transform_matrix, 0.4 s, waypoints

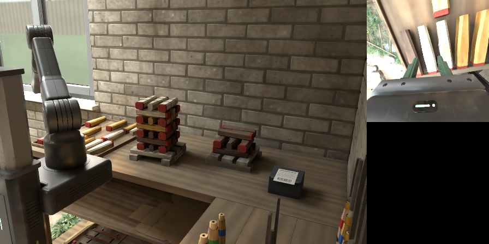R 437 485 103, 4 -1 -100, -10 -100 1, 47. Base. Camera -689 -893 625, 84 45 -29, 48 -88 1
matrix: 0.994 -0.100 0.036 0.437 -0.099 -0.995 -0.011 0.485 0.037 0.007 -0.999 0.103; gripper: 0.047
base: 0.000 0.000 0.000

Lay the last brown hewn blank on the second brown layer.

matrix: 1.000 -0.002 0.002 0.421 -0.002 -1.000 -0.004 0.540 0.002 0.004 -1.000 0.073
